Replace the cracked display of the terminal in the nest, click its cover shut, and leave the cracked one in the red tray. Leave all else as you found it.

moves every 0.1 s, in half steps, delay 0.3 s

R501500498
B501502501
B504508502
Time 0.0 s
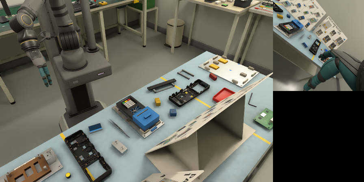C540 R405616409500600500551500414081t513490603i518589604m503590605e395555506

B508516503
B513525505
B517533508
R503500499 B521540510
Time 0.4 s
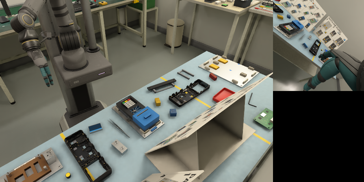C540 R407616409500600500551500414081t513490603i518589604m503590605e396555507

B524546511
B526552512
B528557513
B531561514
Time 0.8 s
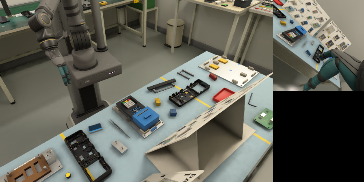C540 R425616411500600500553500415081t513490603i518589604m503590605e411555508

B533564514
B533566515
B533566515
B532565515
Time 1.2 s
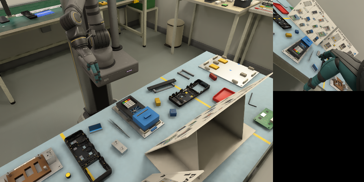C540 R456616414500600500557500418081t513490603i518589604m503590605e437555510

B532563514
B530560514
B528556513
B526551512
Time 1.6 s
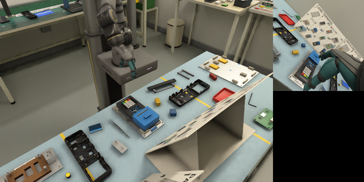C540 R490616419500600500560500420081t513490603i518589604m503590605e467555514

B523545510
B520538509
B516531507
B512523505
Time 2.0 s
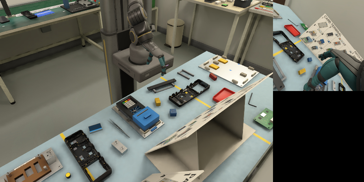C540 R519616425500600500563500422081t513490603i518589604m503590605e493555519

B507515503
hold
hold
hold
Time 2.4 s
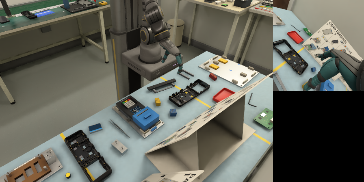C540 R534616428500600500564500423081t513490603i518589604m503590605e508555522

hold
hold
R492504494500508500500t500505501i500495501m500494500
R483508490500518500500t500511501i500489501m500489500
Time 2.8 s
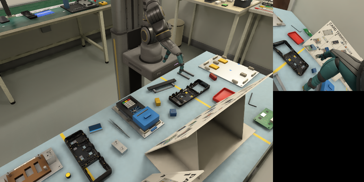C540 R535616428500600500564500423081t513490603i518589604m503590605e510555523

R471516482500530500500t500508501i500489501m500488500
R462520478500538500500t500505500i500496500m500495500
R455522473500544500500t500502500m500501500
R452524471500546500500t500511501i500494501m500497500
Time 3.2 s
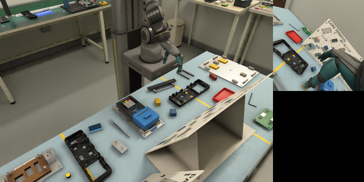C540 R533617427500600500560500420071t513497605i518580606m503582605e510555523

R452524471500548500500t500502500i500499500m500497500
R451526473499548502500t500508500i500496500
R451524473499548502500t501520498i500488499m500493499
R451524473499548502500t500501500i500501500m500499500
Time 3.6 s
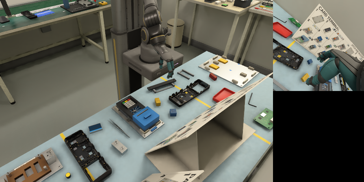C540 R525621423500600500538500407060t513504605i518576606m503578605e511555522

R452524471500548500500t500492499m500502500
R452524471500548500500
R450524470500548500500i500502499m500502500
R450524470500548500500t500497500
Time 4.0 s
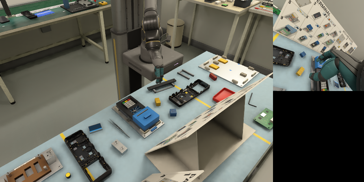C540 R517625419500600500510500401047t513513605i518572606m503573605e513554519

R452526471499548502500
R451526473499550502500
R452524471499550502500
R451524473500550500500
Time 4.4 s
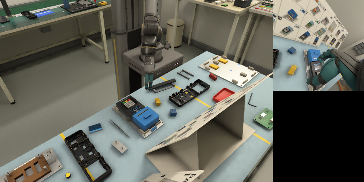C540 R509629414501600500482500402060t513503604i518575605m503576605e515554514

R450524470500548500500
R451524473500548500500
R451524473499548502500
R453522474499546502500
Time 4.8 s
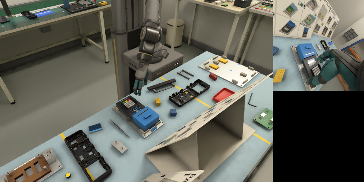C540 R500633409500600500455501411061t513503604i518576605m503576605e517555506

R462520478499538502500
R471516482499530502500
R482510487499520502500
R488504492500512500500
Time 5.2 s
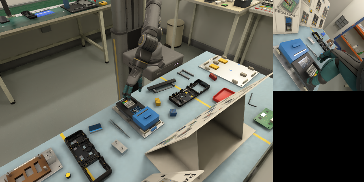C540 R492637405500600500432500426061t513503604i518576605m503576605e519557498

hold
hold
hold
hold
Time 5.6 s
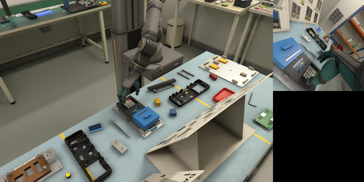C540 R489639403500600500424500435061t513503604i518576605m503576605e520559492

hold
R502518501
R501536503
R501548503
R499546502
R500532500
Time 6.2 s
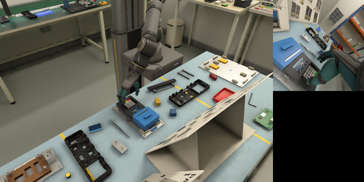C540 R489640403500600500424500435061t513503604i518576605m503576605e520560492

R500522500t500504500i500496500m500497500
Rt500506500i500494500m500495500
R500506500i500494500m500495500
Rt500505500i500499500m500495500
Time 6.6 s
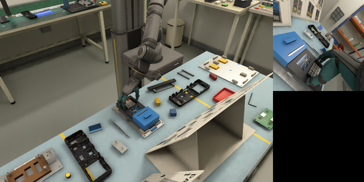C540 R489648403500600500424500435061t513503604i518576605m503576605e521561489

Rt500506500i500496500m500498500
Rt501521498i500486499m500493499
Rt502535492i499477496m500488498
Rt503539489i499474495m500487497
Rt503539489i499473495m500486498
R499498502
R497496503
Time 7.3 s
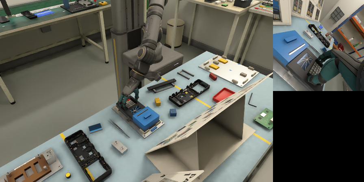C540 R489648403500600500424500435050t513509604i518571605m503572605e522561488

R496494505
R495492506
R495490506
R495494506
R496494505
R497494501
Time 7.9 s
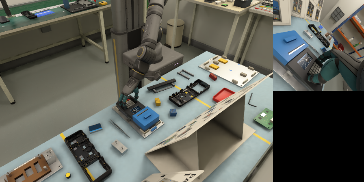C540 R488648404500600500424500435050t514509605i518571605m503571605e521561489

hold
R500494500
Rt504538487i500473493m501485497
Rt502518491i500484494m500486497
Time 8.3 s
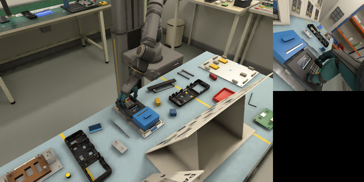C540 R487647405500600500424500435050t513509605i517571605m503571605e521561490

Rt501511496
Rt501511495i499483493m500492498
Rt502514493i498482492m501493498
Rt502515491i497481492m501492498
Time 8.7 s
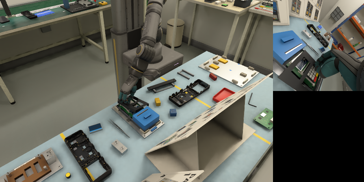C540 R487646405500600500424500435000t515542596i518550602m504554602e521560491

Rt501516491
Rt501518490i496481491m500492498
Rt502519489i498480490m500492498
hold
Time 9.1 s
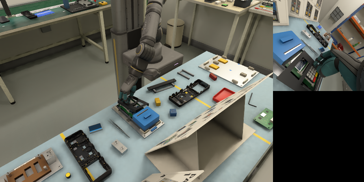C540 R487646405500600500424500435000t516542598i521548603m504550603e521560491

Rt502515491i499484493m500493498
R502504501t501505497i500494498m500498499
Rt500499500i501500500m500501500
R502500501t501498500i501501500m500502500
Rt500497500i500501499m500502499
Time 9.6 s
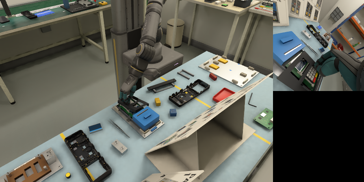C540 R487645405500600500424500435000t515542599i516548604m504549604e521560491

R502496501t500497501i500502500m500503500
R502492501t500488503i501506500m500507500
R500488500t499476505i501514501m500512502
R501484498t499474504i500518500m500517501
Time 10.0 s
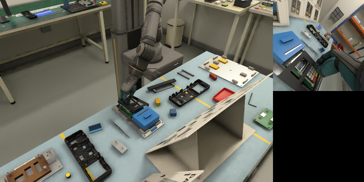C540 R487645405500600500424500435000t514542599i517550604m504551604e520560491

R505482503500498500500t499475503i500519501m500519501
R510482507500494500500t499480501i500515500m500516500
R512482512500492500500i500508500m500508500
R510482511500490500500
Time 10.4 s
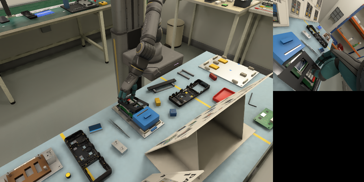C540 R487644405500600500424500435029t514522603i518563605m504563605e520560492

R509486509500492500500t500497500
R506490505500494500500
R505494503
hold
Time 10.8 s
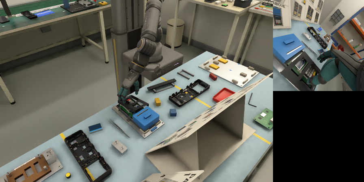C540 R489641407500600500427500432062t513503604i518577605m504578605e520558495

hold
hold
hold
R500504504490500502500
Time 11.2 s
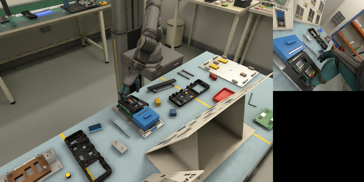C540 R490639407500600500429500430064t513501605i518577605m504578605e519558497

R501508507480502504500
R503514512471502506500
R507516514466502506500
R508520517469502505500
R509522515475502502500
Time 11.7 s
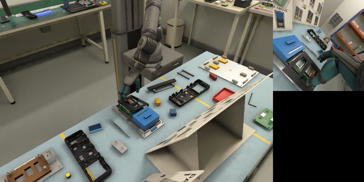C540 R490640408498600493428494431064t513501605i518577605m504578605e519557498

R506524507485500500500
R503526499t500501500i500499500
R500522496m500499500
R500518496
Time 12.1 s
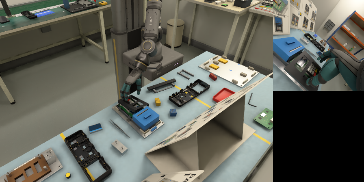C540 R491643410496597477428481434064t513501605i518577605m504578605e520556502

R500510496
R499508497t500503500i500497500m500497500
Rt500505500i500495500m500495500
Rt500505500i500495500m500495500
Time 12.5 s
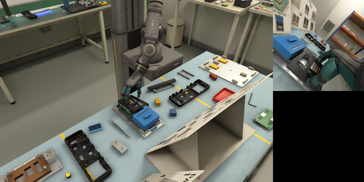C540 R491647410496597475428480434062t513502604i518577605m504577605e521557500

R501502498t500505500i500499500m500495500
Rt500505500m500501500
Rt500501500i500499500m499500500
Rt500506500i500494500m500497500
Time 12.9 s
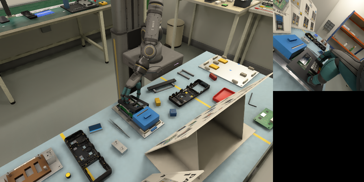C540 R491648410496597475428480434054t513506604i518573605m504573605e522557499

Rt501512499i500490500m500494499
Rt501516498i500488499m500493499
R501498498
R500492500t500516498i500487499m500492499
R499484497504502500500
R499472497511502501500
R499462497519504498500t501516498
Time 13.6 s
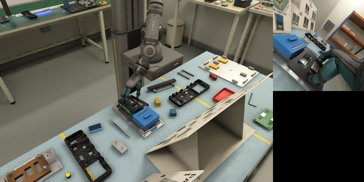C540 R491648409496597475428480434050t513509604i518572605m503572605e522557499

R502456501527504495500
R510458511532504493500
R523466531532502493500
R535480554528502493500
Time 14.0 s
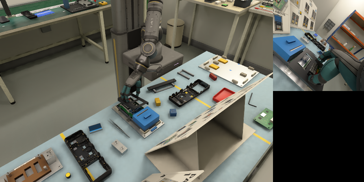C540 R490644409496598480427483434049t513509604i518571605m503571605e521557500

R543496573
R544514577
R538530570
R528540553
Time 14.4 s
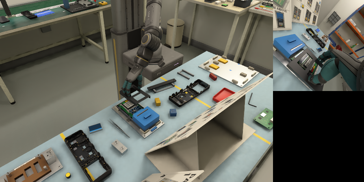C540 R493638414499600497425497434049t513509604i518571605m503571605e519556504

R520542533
R511534518
hold
hold
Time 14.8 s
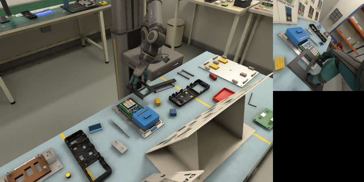C540 R500642426500600499425500434049t513509604i518571605m503571605e516554513

hold
hold
hold
R500516500
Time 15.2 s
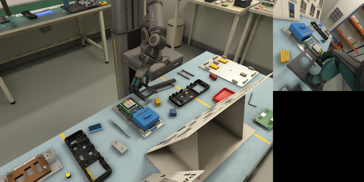C540 R501646429500600500425500434049t513509604i518571605m503571605e516554512

R500532500
R500542500
R501540498
R500530500
R500520500
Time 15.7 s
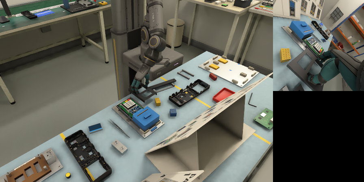C540 R501649429500600500425500434049t513509604i518571605m503571605e517555511

R500510500
Rt501512499i499491500m500495500
Rt500504500i500497500m500498500
Rt500499500i500501500m500501500
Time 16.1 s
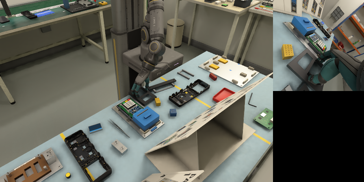C540 R501654429500600500425500434049t513509604i518571605m503571605e519555507

Rt500499500i500501500m500501500
Rt500499500i500502500m500502500
Rt500498500i500502500m500502500
Ri500502500m500503500
Ri500501500m500502500
Rm500501500
R501488498
R501466498
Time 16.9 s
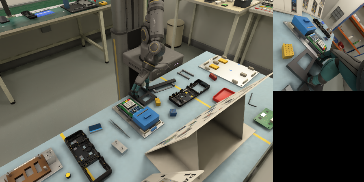C540 R501654429500600500425500434057t513505604i518575605m503575605e519555507

R499444484t500499500m500499500
R494434464
R487444432t500501500
R482462401t500506500i500497500m500499500
R478482380502502501500t500503500i500498500m500498500
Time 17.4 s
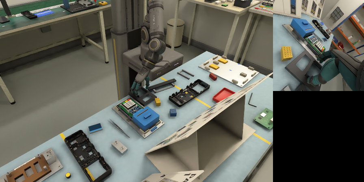C540 R501650428500600500425500434058t513505604i518575605m503575605e518555509

R478494371t500504500i500497500
R479504384t501509500i500493500m500495500
R483512408497500501500t500502500i500499500m500499500
R489516442t500498500m500499500
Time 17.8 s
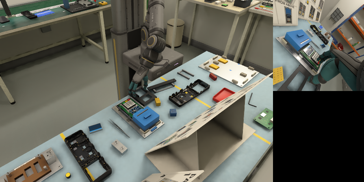C540 R498642414500600501425501434053t513508604i518573605m503574605e520556501

R496516470i500502500
R499512488
Rt500498500
hold
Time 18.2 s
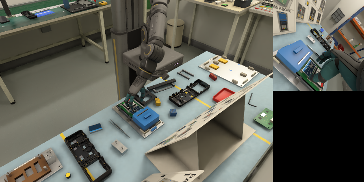C540 R495644398500600501424501435047t513511604i518570605m503571605e523563487

hold
hold
hold
R500518500
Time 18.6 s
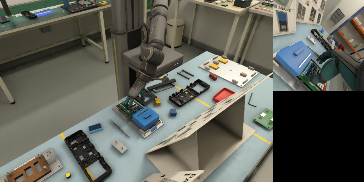C540 R495645396500600500424500435050t513508604i518571605m503571605e524563485

R498534499
R498538499
R498528499
R500516500
Rt500503500i500497500m500497500
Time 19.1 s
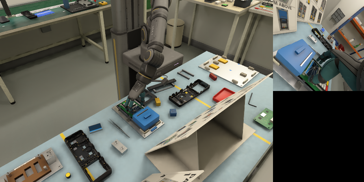C540 R495649396500600500424500435050t513508604i518571605m503571605e524564484

R500504500t500501500i500495500m500495500
R500504500i499500500m500498500
Rt500505500i500498500
Rt500510500i500496500
